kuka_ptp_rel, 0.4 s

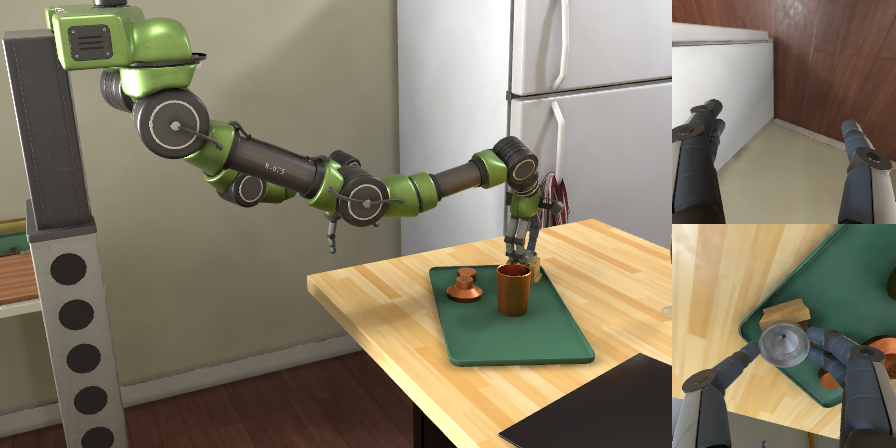R joints 3 56 46 -158 68 -36, 818 -220 980, 0 0 -100, -86 -50 0, 49, tips 0 -34 145, 12 32 147, -12 33 147. L joints 18 36 57 -13 -103 -16, 688 443 830, 45 16 -88, -89 4 -45, 126, tips 0 75 145, 12 -74 147, -12 -74 147. Torso joints 616. Base. Camera -115 -1489 1588, 34 88 -33, 93 -38 -4

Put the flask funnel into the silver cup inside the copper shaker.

R: PTP_REL {A1 0.47, A2 0.71, A3 4.88, A4 0.69, A5 5.71, A6 0.45}
R: GRIP(33.6)
R: SET_thumb({thumb_x 0.0, thumb_y 2.1, thumb_z -1.0})
R: SET_index({index_x 0.0, index_y -3.5, index_z -0.8})
R: SET_middle({middle_x 0.0, middle_y -3.0, middle_z -0.7})
L: PTP_REL {A1 0.01, A2 -0.10, A3 0.21, A4 0.00, A5 -0.08, A6 -0.03}
